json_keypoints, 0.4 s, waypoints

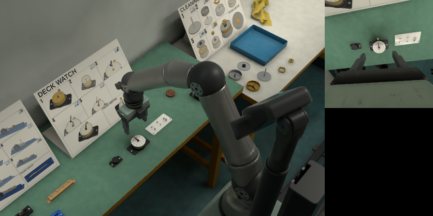R 529 20 987, 0 0 -100, -4 -100 0, 80. Camera -234 702 2218, 45 -49 -74, -74 -67 0
{"arm": {"points": [528.8, 20.1, 1107.5, 531.3, 69.5, 987.4, 527.0, -29.9, 987.6]}}

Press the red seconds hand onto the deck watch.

{"done": true}
